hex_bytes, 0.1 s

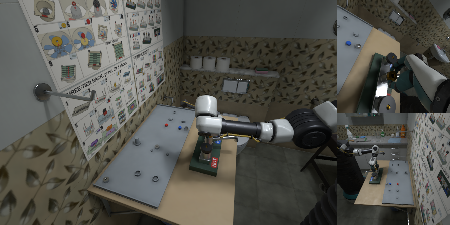R 170 511 599, 0 100 0, 60 0 80, 26, tips 15 26 124, 24 67 125, 6 67 125, -10 43 56, -22 41 51. Base. Camera 638, -2 55 84, 100 3 0

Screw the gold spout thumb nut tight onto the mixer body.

7F98047FB8007FB731AD78027E28007F6818801800824802800800800800800800800800800
